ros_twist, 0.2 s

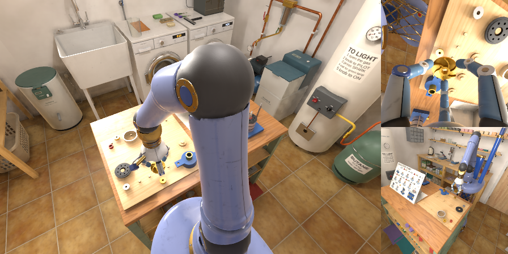R 384 51 125, 1 1 -100, 100 -7 1, 51, tips 0 -33 147, 29 17 146, -29 17 146. Base. Head -29 49. Camera 9 113 754, 58 -32 -75, -48 -88 0

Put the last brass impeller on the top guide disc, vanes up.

twist: {linear: {x: 0.022, y: -0.230, z: 0.054}, angular: {x: 0.00, y: 0.01, z: 0.19}}
gripper: {position: 0.036}
thumb: {thumb_x: 0.000, thumb_y: 0.000, thumb_z: 0.000}
index: {index_x: 0.000, index_y: 0.000, index_z: 0.000}
middle: {middle_x: 0.000, middle_y: 0.000, middle_z: 0.000}
cmd_vel: {linear: {x: 0.000, y: 0.000}, angular: {z: 0.00}}
head: {pan: 0.00, tilt: 0.00}
